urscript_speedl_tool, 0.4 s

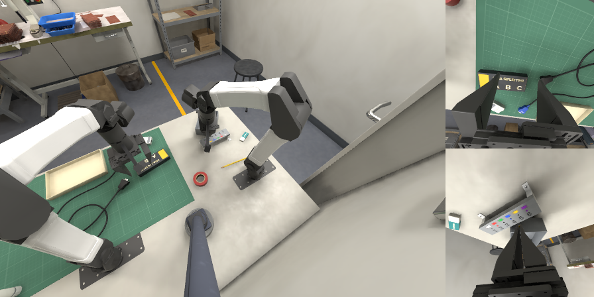R -62 554 428, -8 93 35, -98 -2 -17, 3. L -309 521 244, 0 100 -6, -82 -3 -58, 75. Camera 632, 0 84 54, 100 0 0

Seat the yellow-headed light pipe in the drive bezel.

speedl(in_tool([0.003, 0.004, -0.001, -0.01, 0.01, -0.03]), a=5) # right
rq_move(252) # right
speedl(in_tool([0.000, 0.000, 0.000, 0.00, 0.00, 0.00]), a=5) # left
rq_move(0) # left
